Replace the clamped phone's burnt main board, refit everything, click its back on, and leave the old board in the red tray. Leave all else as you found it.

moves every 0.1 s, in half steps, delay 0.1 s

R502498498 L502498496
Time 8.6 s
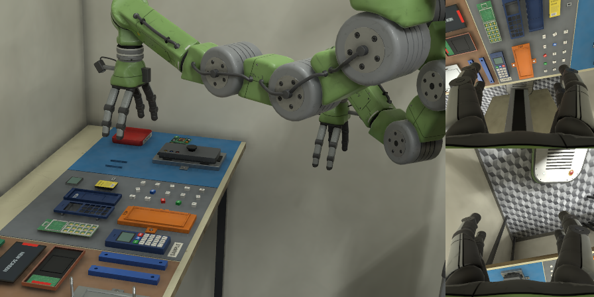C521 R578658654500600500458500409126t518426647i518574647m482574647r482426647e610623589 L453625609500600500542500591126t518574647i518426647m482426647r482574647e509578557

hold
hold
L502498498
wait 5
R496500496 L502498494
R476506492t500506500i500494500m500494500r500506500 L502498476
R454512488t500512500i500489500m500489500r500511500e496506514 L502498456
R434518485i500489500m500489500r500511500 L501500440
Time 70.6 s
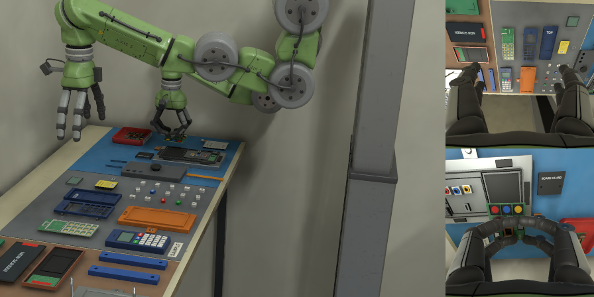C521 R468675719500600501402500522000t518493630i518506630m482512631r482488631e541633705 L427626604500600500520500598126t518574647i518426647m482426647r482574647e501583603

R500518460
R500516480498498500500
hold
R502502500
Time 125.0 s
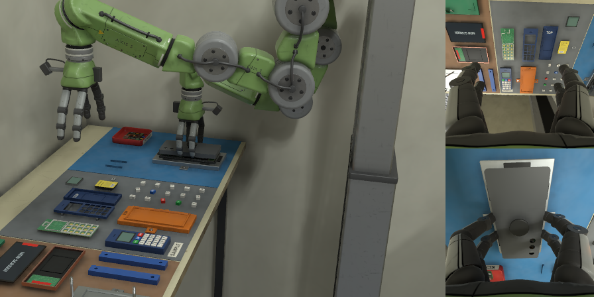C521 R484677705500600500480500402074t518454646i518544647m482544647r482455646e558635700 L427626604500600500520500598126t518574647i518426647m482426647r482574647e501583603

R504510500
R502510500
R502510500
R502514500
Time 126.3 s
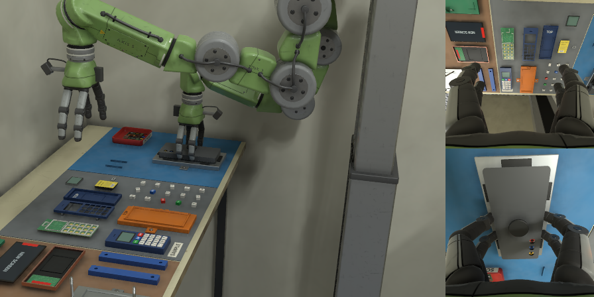C521 R484680705499600500480500402076t519452646i518544646m482544646r482453646e559635700 L427625604500600500520500598126t518574647i518426647m482426647r482574647e501583603

R502504502
R502500502
R502494500
hold
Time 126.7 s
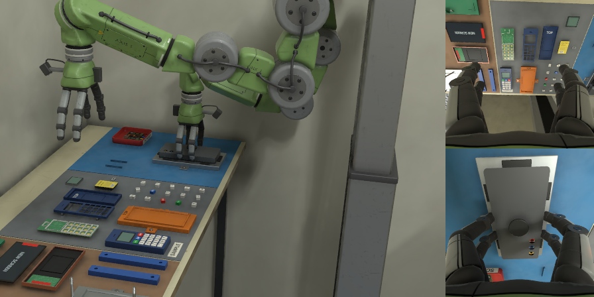C521 R484679705500600500480500402076t519453646i518544646m482544646r482453646e559635700 L426626604500600500520500598126t518574647i518426647m482426647r482574647e501583603

hold
Ri500469495
hold
R502496500t500516499i500476497m500476497r500526497
Rt500505500i500492500m500492500r500509500
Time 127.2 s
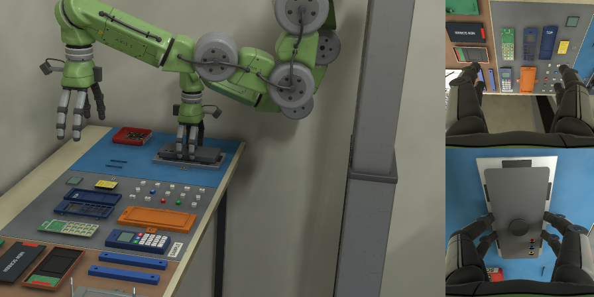C521 R484679705500600500480500402076t519453646i518545647m482545646r482453646e559635700 L426625604500600500520500598126t518574647i518426647m482426647r482574647e501583603

R502498500t500499500i500501500m500500501r500499500
Rt500499500i500501500m500501500r500499500
Rt500498500i500501500m500501500r500498500
Rt500498500i500502500m500502500r500498500
R502498500t500496500i500506500m500506500r500496500
R502492500
R504484500t500499500i500504500m500504500r500499500
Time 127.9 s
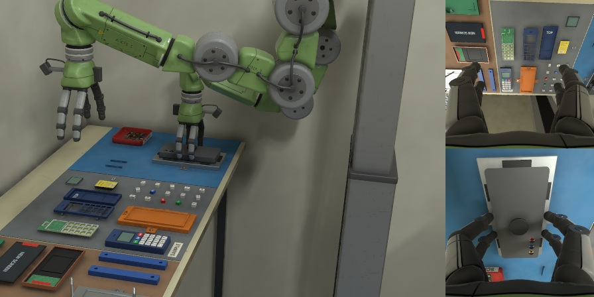C521 R484679705500600500480500402086t519448646i518550647m482550647r482448646e559635700 L427625604500600500520500598126t518574647i518426647m482426647r482574647e501583603

R502474500i500501500
R502464500
R506452500
R512444498
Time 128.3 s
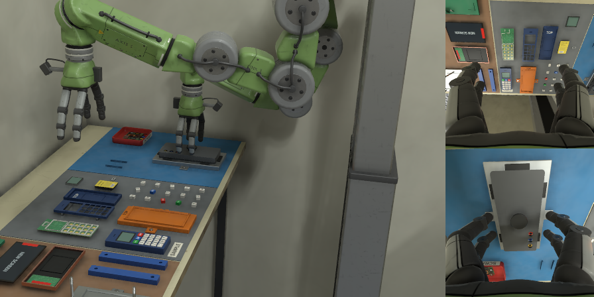C521 R484672705500600500480500402088t519448646i518552647m482552647r482448646e558634700 L427625604500600500520500598126t518574647i518426647m482426647r482574647e501583603

R520440498
R526442496
R526454496
R520466496
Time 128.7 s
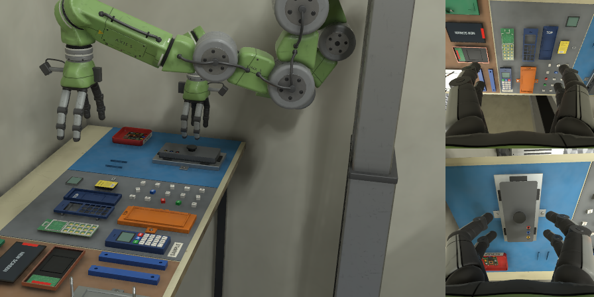C521 R488661705500600500480500402088t519448646i518552647m482552647r482448646e559627700 L427625604500600500520500598126t518574647i518426647m482426647r482574647e501583603

R512482498e510472500 Le498502500
hold
hold
hold
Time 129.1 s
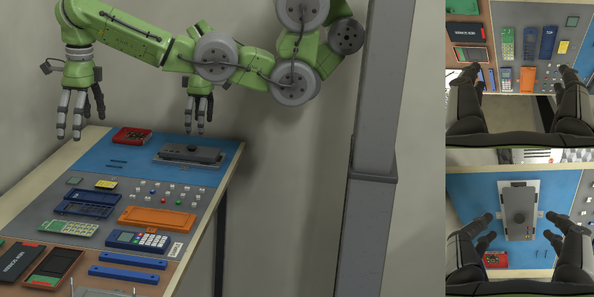C521 R490657704500600500480500402088t519448646i518552647m482552647r482448646e562622699 L427625604500600500520500598126t518574647i518426647m482426647r482574647e501583603

hold
hold
hold
hold
hold
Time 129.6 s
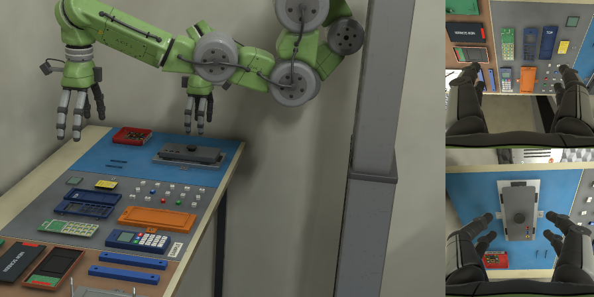C521 R490657704500600500480500402088t519448646i518552647m482552647r482448646e562622699 L427625604500600500520500598126t518574647i518426647m482426647r482574647e501583603

hold
hold
hold
hold
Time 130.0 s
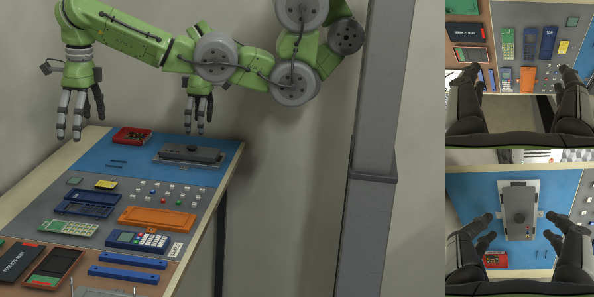C521 R490657704500600500480500402088t519448646i518552647m482552647r482448646e562622699 L427626604500600500520500598126t518574647i518426647m482426647r482574647e501583603

hold
hold
hold
hold
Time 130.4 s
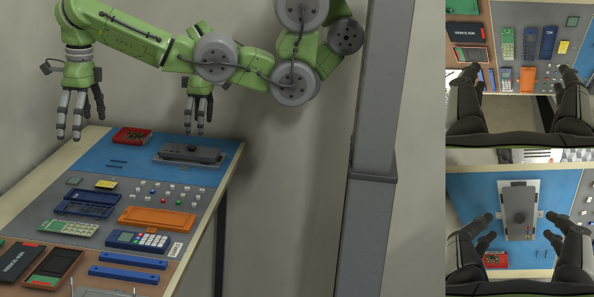C521 R490657704500600500480500402088t519448646i518552647m482552647r482448646e562622699 L427625604500600500520500598126t518574647i518426647m482426647r482574647e501583603

done
